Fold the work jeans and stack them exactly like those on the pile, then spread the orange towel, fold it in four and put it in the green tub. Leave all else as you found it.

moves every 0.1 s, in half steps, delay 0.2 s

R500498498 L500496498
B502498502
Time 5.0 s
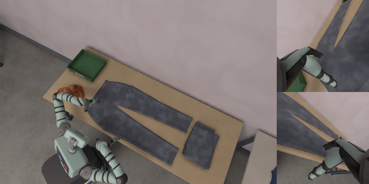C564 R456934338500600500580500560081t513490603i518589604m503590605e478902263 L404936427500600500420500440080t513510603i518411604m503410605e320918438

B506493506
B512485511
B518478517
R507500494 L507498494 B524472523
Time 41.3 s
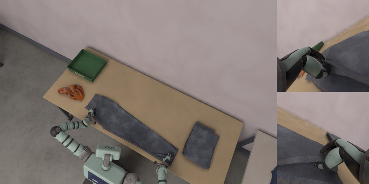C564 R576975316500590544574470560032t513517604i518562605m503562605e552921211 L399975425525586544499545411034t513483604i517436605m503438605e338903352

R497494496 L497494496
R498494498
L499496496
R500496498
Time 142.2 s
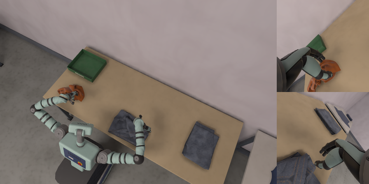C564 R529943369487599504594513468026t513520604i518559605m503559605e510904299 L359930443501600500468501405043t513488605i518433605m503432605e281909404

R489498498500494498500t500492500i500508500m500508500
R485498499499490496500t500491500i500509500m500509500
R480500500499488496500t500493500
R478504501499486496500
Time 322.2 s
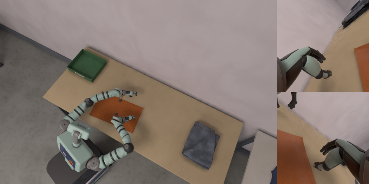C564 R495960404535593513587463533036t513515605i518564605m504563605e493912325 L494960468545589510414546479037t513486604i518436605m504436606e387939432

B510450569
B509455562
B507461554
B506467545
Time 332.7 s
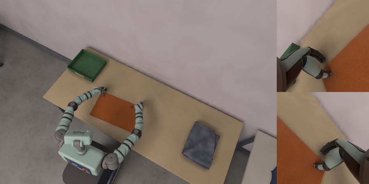C564 R517982442498600495539505592038t513514605i518565605m503564605e505915351 L418982485498600496461495408038t512485604i518435605m504435605e360916414

hold
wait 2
Rt500505500i500496500m500495500 L497502495t500495500i500505500m500505500
R497496495 L496502493
R496496493t500505500i500496500m500495500 L496502491m500505500
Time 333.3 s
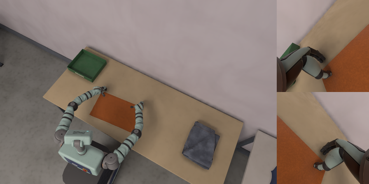C564 R517982442498600495539505592037t513514605i518565605m503564605e505915351 L418982485498600496461495408038t512486604i518435605m504436605e360916414

R496498493t500505500i500496500m500495500 L496502491t500496500i500505500m500505500
R496498493t500505500i500496500m500495500 L496502491t500496500i500505500m500505500
R496496493t500505500i500496500m500495500 L496502491t500496500i500505500m500505500
R496496493t500505500i500496500m500495500 L494502491t501496500i500505500m500505500
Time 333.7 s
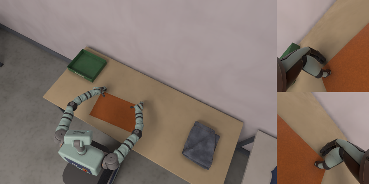C564 R517982441498600495539505592025t513520605i518559605m504557605e507915350 L418982484498600496461495408027t512481604i518441605m504443605e358915414

R496498493t500505500i500496501m500495500 Lt501496500i500505500m500505500
R496500493t500505500i500496501m500495500 L496502493t501496500i500505500m500505500
R496500493t500506500i500495500m500494500 L496502491t500496500i500505500m500505500
R496500493t500506499i500493499m500494499 L496502491t500496500i500505500m500506500
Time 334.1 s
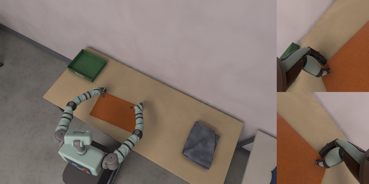C564 R516982440498600495539505592015t513525605i518555606m504551606e508914349 L418982483498600495461495408017t512477604i518446605m504448605e357915414

R496500493t500507499i500492499m500494499 L496502493t500496500i500506500m500506499
R498502492t499507500m500494500 L494504493t500496500i500506499m500506499
R498502492t499505500i500494500m500495500 L494504493t500496500i500507499m500506499
Rt499506500i500495500m500495500 L494504493t499496500i500506499m500506499
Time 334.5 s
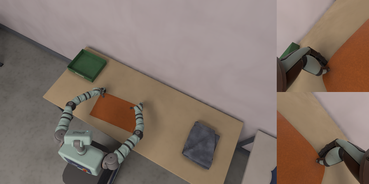C564 R516982439498600495539505592004t513530605i518548605m503545605e509914348 L417982481498600495461495408007t513473604i518452606m504454606e355915414

R499502496t499508499i500493499m500494499 Lt499496500m500506500
Rt499503499i500492498m500495499 Lt499495500i500505499
Rt500516495i499489496m501494497 Lt499500500i500505499
Rt502528488i497482492m501490494 Lt499498499m500503498
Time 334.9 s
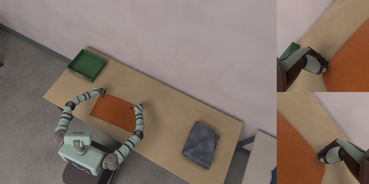C564 R516981438498600495539505592000t514532606i518545606m503542607e510914348 L417982481498600495461495408000t514470605i518456606m503458607e355915414

Rt503537481i496477488m501487492 Lt500486495i498508497m501508496
R500502498 Lt501474489i497515493m501511494
Rt504530483 Lt503467483i497519489m502514492
R500500498t505527485
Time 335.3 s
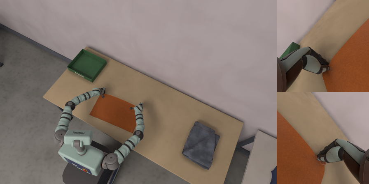C564 R515982438498600495539505592000t512540604i518538604m505539605e510914348 L417982481498600495461495408000t514469605i518460605m504460606e355915414

Lt504474486m501508495
hold
hold
R497496496 L499498496
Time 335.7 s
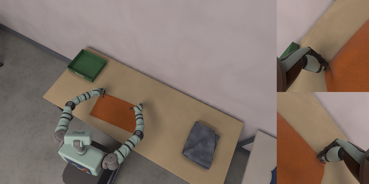C564 R516982438498600495539505592000t512542603i518538604m504538605e510914348 L417982481498600495461495408000t512460602i518462604m503465604e355915414

R497492496 L499494496
R499486494 L499488494i497517491
R498478492 L496480493
R496472491t505526485 L496474491
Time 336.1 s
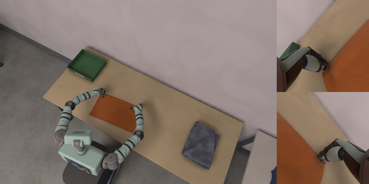C564 R515981438498600495539506592000t512543603i518538604m504538605e511913347 L417981481498600495461495408000t512458602i518461604m503465604e354914414

R494472491 L496472491i497518490
R496474493 L498474492
R497478495 L496478493
R499484494 L497482495
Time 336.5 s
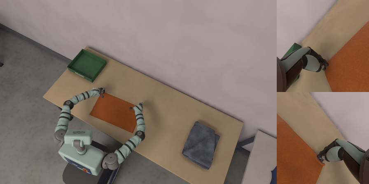C564 R515975437498600495539505592000t512543603i518538604m504538605e513910346 L416976479498600496461495408000t511458602i518461604m503465604e351911415

R499488496 L499486496t502503502i499500500m500495501
R497492496 Lt502504502
Rt500495501i500503501m499504500 Lt501504501i500499500
R499496496t500494501m499504501 Lt500504500i501501500
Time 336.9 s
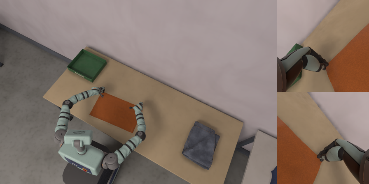C564 R515973437498600495539505592000t512543603i518538604m504538605e514909345 L416974479498600495461495408000t512459603i518458605m503463604e350910415

Rt499494500i501503501 Lt500504500m500496501
Rt499498499i501500500m499502501 L499496496t499503500
Lm499497502
Ri500499500 Lt499503500i500501500m499497502
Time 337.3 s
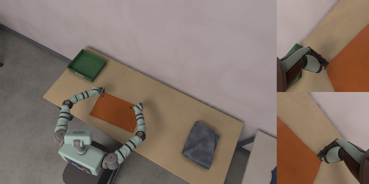C564 R515973436498600495539505592000t512540602i519542605m503539604e514908345 L416974479498600495461495408000t512461602i519458606m504462603e350910415

Ri501499500m499502501 Li501501500
R500498498502500500500t499493501i501504501m499507502 Lt498509501i501495501m499491502
R500498500t498481502i501516503m499518503 L500498498502500500500t498520502i501484503m498480503
R500498500504500497500t498472501i502524502m498523502 L502498500504500499500t498527502i501476503m499474503
R500498502505500497500t500476500i501522501m500517500 L504498501506500499500t500522500i500478500m500479500
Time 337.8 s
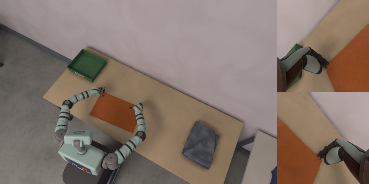C564 R515973437498600496539505592000t511534603i520544606m502546606e514909345 L416974479498600496461496408002t511469602i520454607m502453606e350910415

R502498502507500496500t501486500i500515499m501513499 L504498501505500497500t501512500i500486499m501488499
R502498502508500498500i498507498m502507499 L504498499507500496500i498493498
R502500502508500498500i497503499 L504498499507500496500t501501501i498497499
R500502502507500496500t501500500 L504500499507500496500i498499499m501500500
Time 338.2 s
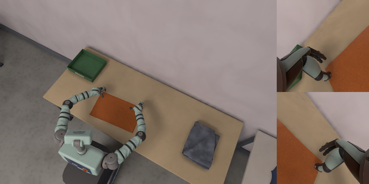C564 R516974438500600501539499592042t511512604i521567607m502566606e515909344 L417974480500600500461500408043t511489603i520433607m502433606e350910415

R500502502507500496500i499500499 L502502502507500496500i499500499
R500504500507500496500 L500502500506500499500
R502510500t501501501i499499499 L500508500504500499500t501499501i499501499
R502514500 L500514500
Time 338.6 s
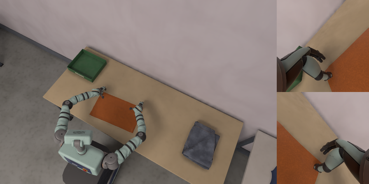C564 R516975439502600506539493592043t511512604i519567606m503567606e515911343 L418975481502600505461506408044t512489604i518432606m503433606e349912415

R500516500 L500516500
R500516500t501500500 L502518498
R500514498 L500514498
R498510498 L498508498
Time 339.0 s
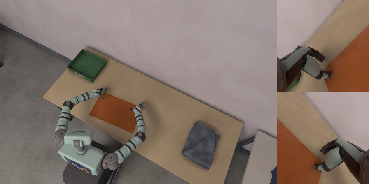C564 R517979440503600507539493592042t512512604i518566605m503567606e514913344 L418979481502600506461506408042t512488605i517434605m503433606e351914414

L499504496
R499498496
hold
hold
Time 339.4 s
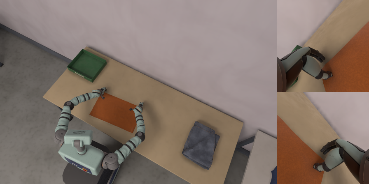C564 R517981440503600507539493592042t513512604i518566605m503567606e513914345 L418981481502600506461507408042t512488605i517434605m503433606e351915414

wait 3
R498500498 L500500498
L500502498
R499500496 Lt501500499
L500502498
R500502498 L500504498
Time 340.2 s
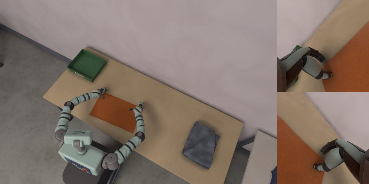C564 R517981440503600507539493592042t513512604i518566605m503567606e513915345 L418981481502600506461506408042t512488605i517434605m503433606e352916414

hold
R500502498t500499501 Lt502499501
L500504498
hold
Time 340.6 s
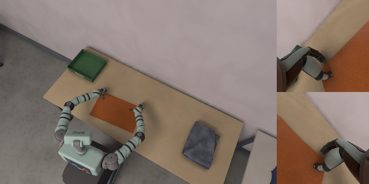C564 R517981440502600507539493592041t513513604i518566605m503567606e513915345 L418981481502600506461506408042t512488604i517434605m503433606e352916414

R500504498t500498500
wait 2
R500504500500500500500t500497500 L500506500500500500500
R500504500496500501500 L500506500496500501500
R500506500492500502500 L500506500494500501500t503500501
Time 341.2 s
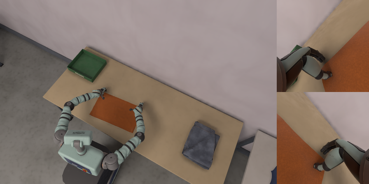C564 R517981440502600506539493592041t513513604i518566605m503567606e512915345 L418981481502600505461506408042t512488604i517434605m503433606e352916414

R500506500492500502500t500497500 L500504500494500501500
R500504500495500503500 L500504500496500503500
R500502498 L500504498
hold
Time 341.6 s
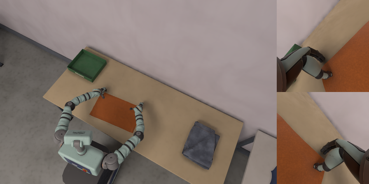C564 R517982440500600501539499592042t512512604i518566605m503567606e510915347 L418981482500600500461501408042t513488605i517434605m503433606e354916414

Rt500497501
Lt503501500
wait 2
Rt500504500i500495500m501495500 Lt501495500i500505500m500506500
R499502494t500505499 L499504494t500495500
R498502492i500495500m500494499 Li500505500m500506499
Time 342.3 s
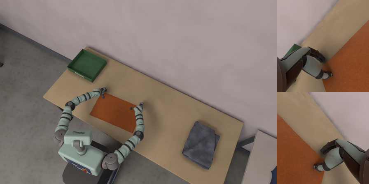C564 R517982440500600500539500592042t512512605i518566605m503567606e510915347 L418981482500600500461500408042t513488605i517434605m503433606e354916414

R499502494t500505500i500496500m500494500 L499504494t500495500i500505500m500506500
R499502496t500504500i500496500m500495500 L497504495i500505500m500506500
R497502495t500504500i500496500m500495500 L497504495t501495500i500505500m500505500
R497502495t500505500i500496500m500495500 L497504495t501495500i500505500m500506500
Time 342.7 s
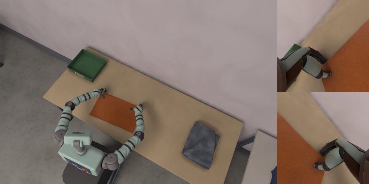C564 R516982439500600500539500592031t513516605i518560605m504559605e511915346 L418981481500600501461501408030t511484605i517441605m503441606e353915414

R499502494t500505500i500496500m500495500 L497504495t501495500i500505500m500506500
R499502494t500505500i500496500m500495500 L497504495t501495500i500505500m500506500
R497504495t500505500i500495500m500495500 L497506495t501494500i501505500m500506500
R497504495t500505500i500495500m500495500 L497506495t501494500i501506500m500506500
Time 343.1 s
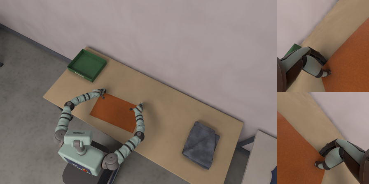C564 R516982438500600501539499592022t513520605i518555605m504553605e512915346 L418981480500600501461501408020t512480605i517447605m503449606e352915414

R497504495t500505500i500495500m500495500 L497504495t501494500i500506500m500506500
R499504494t500505500i500495500m500495500 L497504496t501494500i500506500m500506500
R499504494t501506500i500495500m500495500 L497506496t501493499i500506499m500506499
R499504494t501506500i500494500m500494500 L497506495t501492500i500507499m500506499
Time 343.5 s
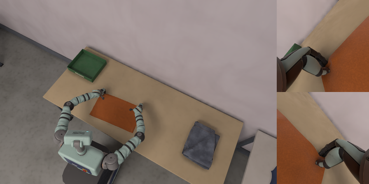C564 R515982437500600501539499592011t512524605i518549606m504547605e513914345 L417981479500600501461501408009t512476605i518453606m503456606e351915414

R499504494t500506500i500494500m500494500 L497506495t501498500i500506499
Rt500507500i500493499m500494500
Rt500507499i500493498m500496499 L495506497t502486496i499508497m501507497
R499506496t501514496i499490497m500494497 Lt503474490i498514493m501510494
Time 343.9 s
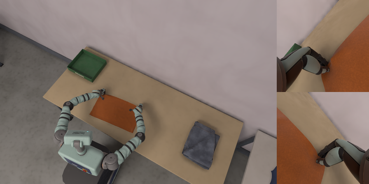C564 R515982436500600501539499592002t513528605i518545606m503542606e514914344 L417981478500600501461501408003t512473605i519457606m503459607e350915414

R499506496t503525489i498483492m501490494 Lt505464483i497520489m502514492
R500504498t504535482i497477488m502486492
hold
Rt505533483 L498504498500500500500
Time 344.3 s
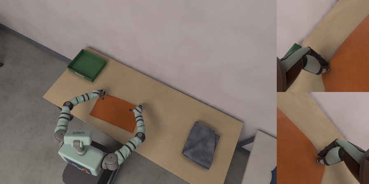C564 R515982436500600501539499592000t512530605i518542605m503541607e514914344 L417981478500600501461501408000t512472605i517459605m504459607e350915414

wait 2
Rt505534483
hold
R499500496 L498500498
R499490496 L497492496
R497478495502500498500 L497480495502500500500
